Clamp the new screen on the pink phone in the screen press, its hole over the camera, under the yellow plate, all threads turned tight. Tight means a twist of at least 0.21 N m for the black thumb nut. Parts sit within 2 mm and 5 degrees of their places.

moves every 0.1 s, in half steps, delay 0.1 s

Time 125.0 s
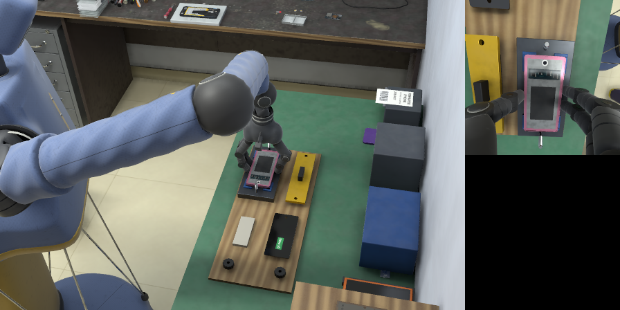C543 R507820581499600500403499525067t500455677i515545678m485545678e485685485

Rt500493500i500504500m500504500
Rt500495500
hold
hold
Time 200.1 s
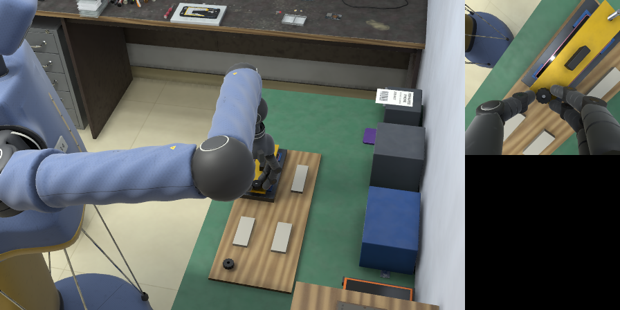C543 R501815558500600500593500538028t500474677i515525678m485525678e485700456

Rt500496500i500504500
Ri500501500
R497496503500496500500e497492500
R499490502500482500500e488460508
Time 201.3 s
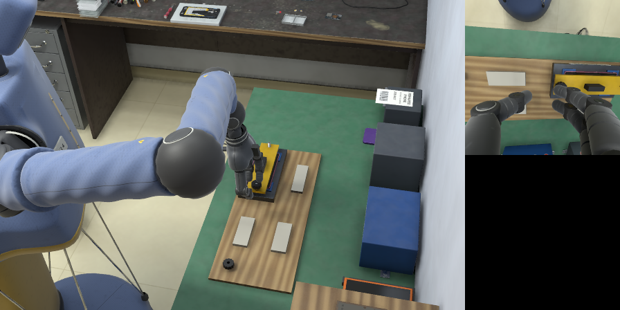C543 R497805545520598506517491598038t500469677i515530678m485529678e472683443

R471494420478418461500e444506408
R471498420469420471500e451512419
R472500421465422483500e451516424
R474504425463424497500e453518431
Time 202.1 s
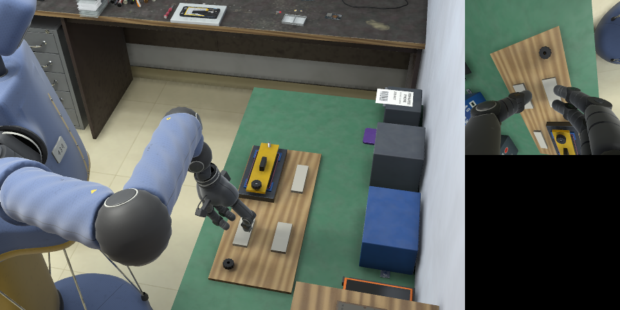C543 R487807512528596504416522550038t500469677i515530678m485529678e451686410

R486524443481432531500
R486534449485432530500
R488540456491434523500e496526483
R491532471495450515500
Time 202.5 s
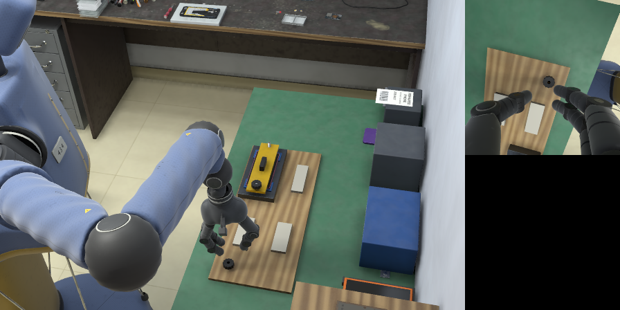C543 R484812501508600501401508507038t500469677i515530678m485529678e447692403

R495512488498476506500
R496500499499494502500
hold
hold
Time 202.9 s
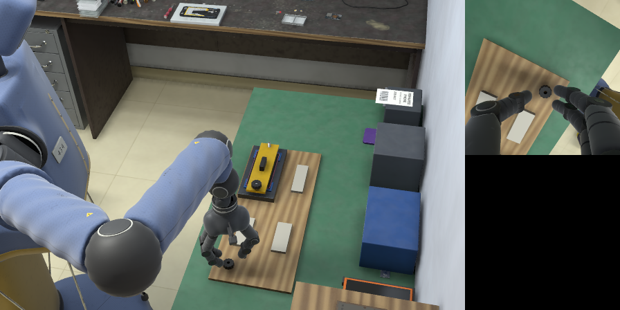C543 R483817497501600500401501484038t500469677i515530678m485529678e447694402

R497504503
R495512503500502500500
R493518502499504502500
R493520502
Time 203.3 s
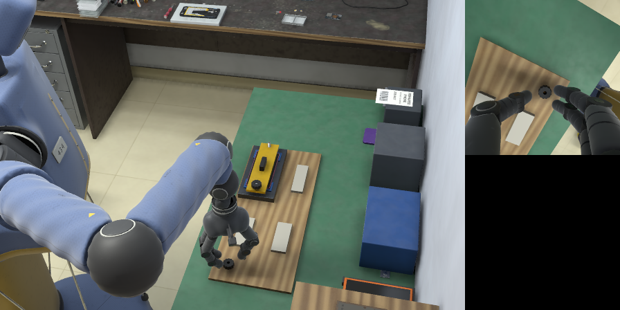C543 R482819497500600500401500485038t500469677i515530678m485529678e448694402

R495520503
R497518503
R499514502
R499510502
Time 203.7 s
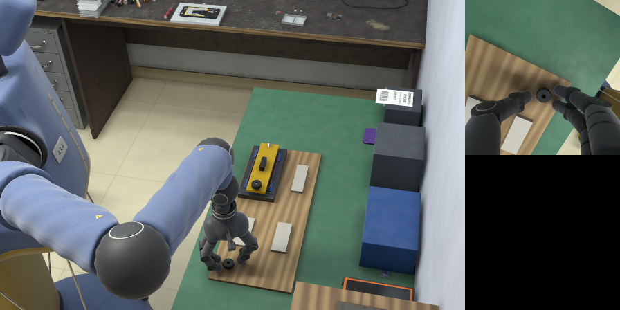C543 R482823497500600500401500486038t500469677i515530678m485529678e450697403

R499504502
hold
hold
Rt500505500i500496500m500495500
R497496503t500512500i500489500m500489500
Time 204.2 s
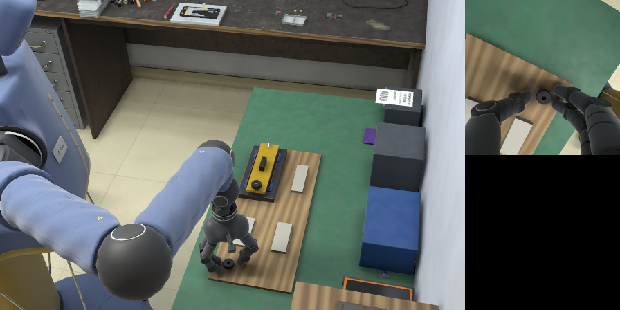C543 R482825497500600500401500486038t500469677i515530678m485530678e450698403

Rt500512500i500489500m500489500
Rt500501500i500497500m500498500
Rt500503498i500498499m500498499
Rt500507497i500496498m500496498
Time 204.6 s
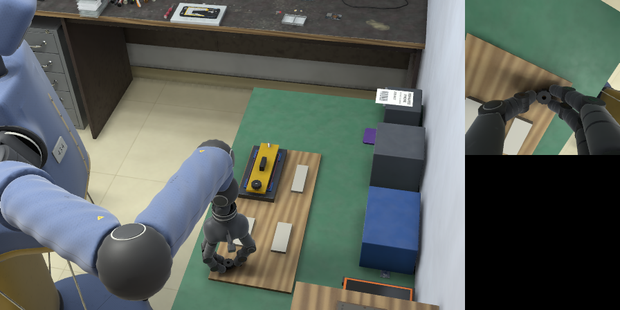C543 R482824498500600500401500486023t500477677i515522678m485521678e450698403

Rt500511497i500492498m500492498
hold
R499496502
R499492502t500508497i500493498m500493498
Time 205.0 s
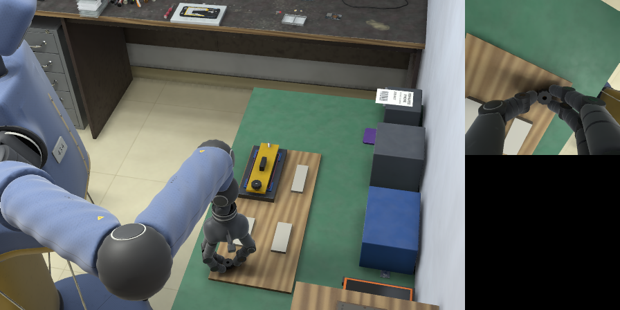C543 R482825498500600500401500486019t500480676i515521678m485520678e450698403

R499484502
R497474500e488488495
R497468500e485484495
R497466503
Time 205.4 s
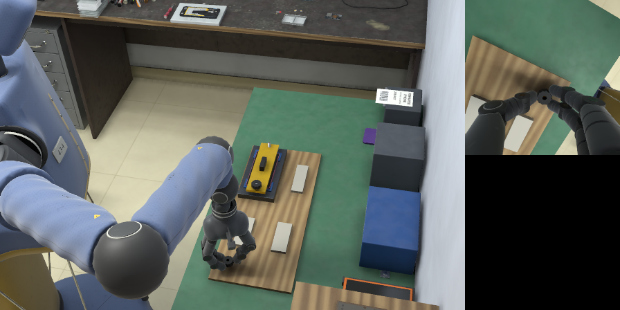C543 R482822497500600500401500486018t500480676i515521678m485520678e449696403

R497470503
R499476502
R499486502
hold
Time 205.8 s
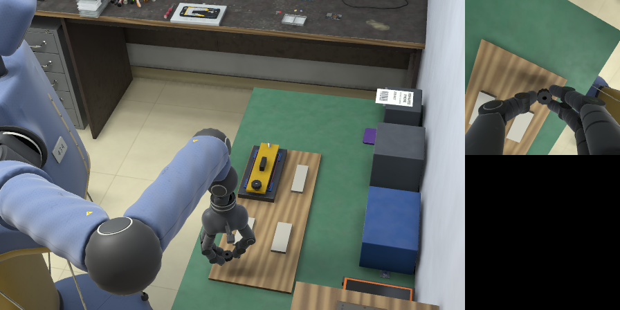C543 R482816497500600500401500486018t500480676i515521678m485520678e447693402

hold
R497498503
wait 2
R501488517500486500500
R507480535500472500500
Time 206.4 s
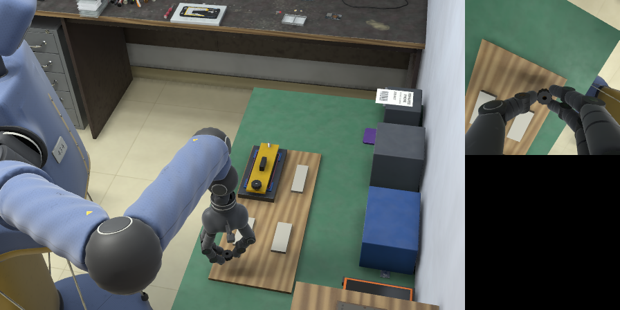C543 R482816498500600500401500486018t500480676i515521678m485520678e447693402

R512478547500464500500e524478536
R513480553500460500500e527476542
R515482560500452500500e532478549
R517482567501446498500
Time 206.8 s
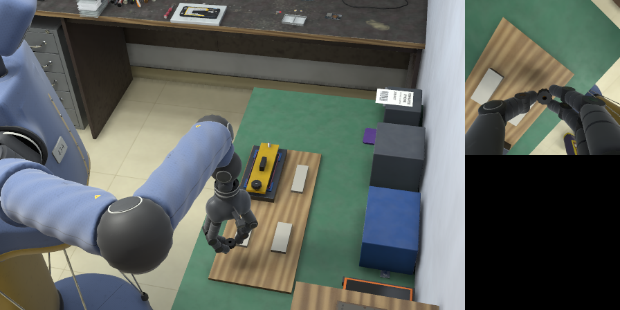C543 R484812506500600500407499463018t500480676i515521678m485520678e452688410

R522482579501438498500
R524482589501430498500e546478579
R526486601500422500500e551474594
R530486610500416500500e551476601
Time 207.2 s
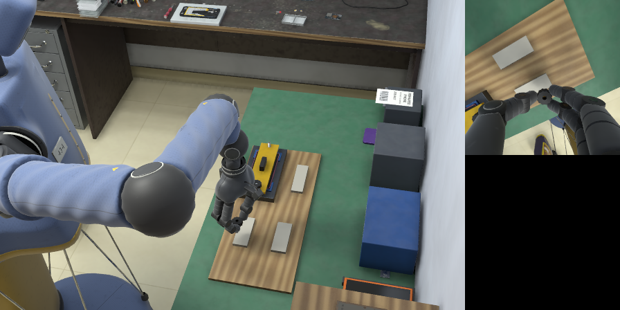C543 R489809522500600500433500426018t500480676i515521678m485520678e461683426

R532488617501410498500e547480606
R532490619501406498500e543482610
R534492621501404498500e539484615
R534494621501404498500e533486618
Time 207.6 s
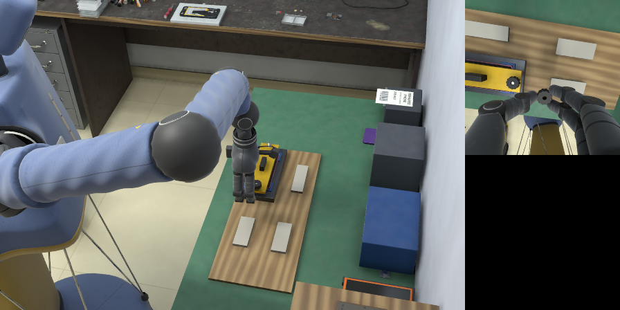C543 R495807543499600499484499401018t500480676i515521678m485520678e472677450

R533496618501408498500e526488614
R530496613501412498500e520490609
R528498603501418498500e515492602
R526500596501426498500e510494596
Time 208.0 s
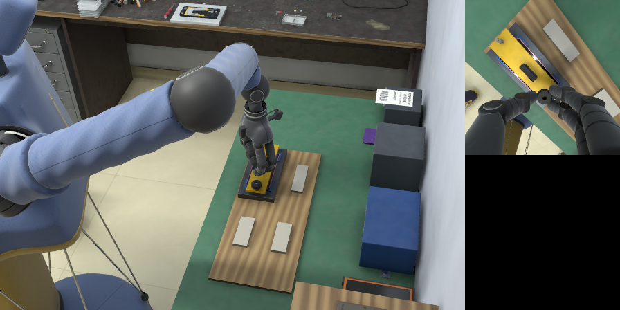C543 R503806569499600499550499414018t500480676i515521678m485520678e477673476

R522502585501434498500e507498585
R520502575501442498500e505500575
R516502564501450498500e502500565
R514504557501456498500e500502558
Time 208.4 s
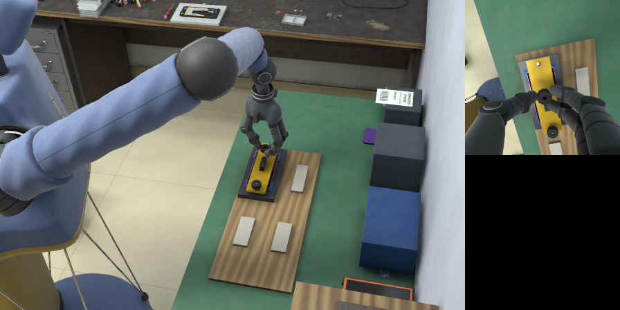C543 R508807588499600499587500451018t500480676i515521678m485520678e478671496

R512506550501462498500e501504551
R511506543501468498500e501506543
R505504525501480498500e502506525
R501500508
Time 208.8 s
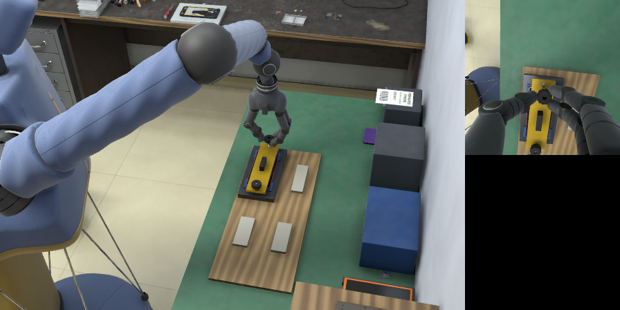C543 R512809601500600499599500483018t500480676i515521678m485520678e478671508

hold
hold
R496502505500488500500
R494506508502478501500
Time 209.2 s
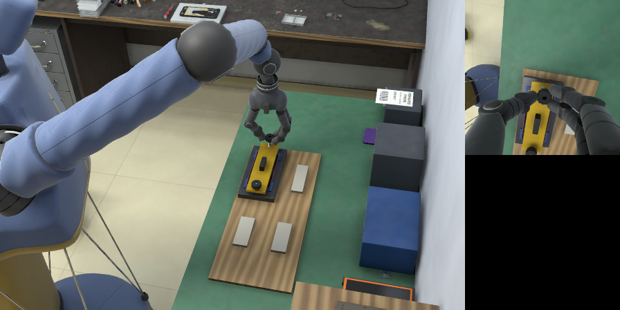C543 R512809602500600500599500486018t500480676i515521678m485520678e478671509

R495508506500482500500
R497508503
R497506503
R499506502
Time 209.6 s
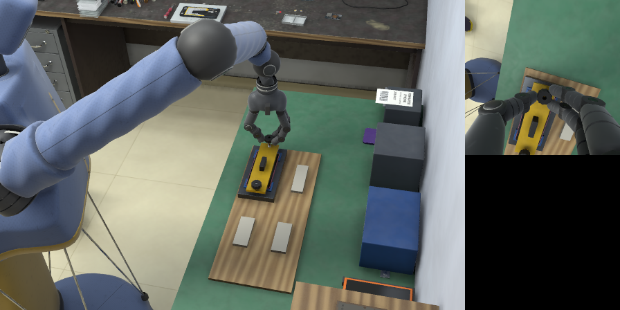C543 R512811603500600500600500498018t500480676i515521678m485520678e478671510

R497506500
R497506500
hold
R497500503
